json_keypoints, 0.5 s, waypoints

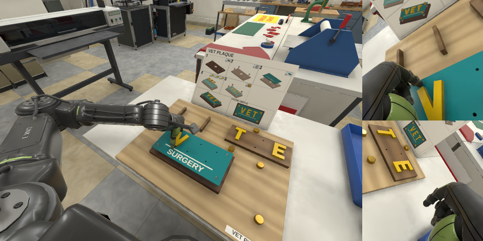R 390 -354 171, 1 0 -100, 90 44 1, 55, tips 15 -1 124, 15 94 126, 6 44 74, -10 40 66, -21 39 59. L 434 198 72, 0 0 -100, -100 -4 0, 51, tips 15 -2 126, 15 -93 127, 6 -44 72, -10 -40 65, -21 -39 58. Base. Camera 96 32 532, 65 29 -70, 40 -92 0
{"right": {"points": [389.7, -354.3, 291.1, 356.8, -370.5, 170.9, 424.0, -337.6, 171.4], "thumb": [14.9, -0.8, 124.1], "index": [15.0, 94.4, 125.5], "middle": [6.0, 43.7, 74.0], "ring": [-9.9, 40.2, 65.8], "little": [-21.4, 39.0, 59.2]}, "left": {"points": [434.7, 197.6, 191.6, 398.5, 196.7, 71.7, 469.9, 199.7, 71.5], "thumb": [15.0, -1.7, 125.6], "index": [14.9, -92.6, 127.1], "middle": [6.2, -43.7, 72.3], "ring": [-9.7, -40.5, 64.5], "little": [-21.2, -39.2, 57.9]}, "base": [0.0, 0.0, 0.000]}

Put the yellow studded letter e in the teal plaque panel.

{"right": {"points": [428.9, -315.5, 278.8, 394.8, -325.7, 158.3, 465.9, -303.6, 159.3], "thumb": [15.0, -0.7, 124.2], "index": [15.1, 94.7, 125.3], "middle": [6.0, 43.3, 73.6], "ring": [-10.0, 40.4, 65.3], "little": [-20.7, 38.7, 58.5]}, "left": {"points": [444.4, 220.7, 234.8, 404.6, 223.1, 115.0, 483.3, 219.9, 114.6], "thumb": [15.0, 4.9, 124.3], "index": [15.0, -98.3, 125.1], "middle": [6.2, -43.7, 74.3], "ring": [-9.6, -40.4, 66.1], "little": [-21.0, -39.5, 59.6]}, "base": [0.0, 0.1, 0.000]}
